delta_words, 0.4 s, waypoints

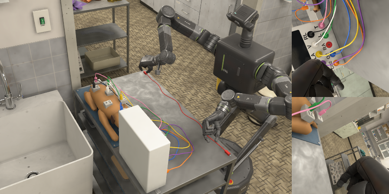R 30 1010 1608, -10 89 44, -94 -23 26, 10, tips 15 29 125, 15 64 126, 7 43 74, -10 40 66, -21 39 60. L 349 1026 1043, 4 47 -88, 98 -17 -5, 10, tips 15 -29 124, 15 -64 125, 6 -44 75, -10 -40 66, -21 -39 60. Base. Camera 1141, 2 60 80, 100 -4 0

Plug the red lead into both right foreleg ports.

R right 7 down 43 away 126 tipaway 20 ccw 16 tipright 8 open 1t500500500i500500500m500500499r500501500l500500500 L right 81 down 35 away 25 tipaway 1 ccw 19 tipleft 6 open 1t500500500i500500500m500500500r500500500l500500500 B500500500
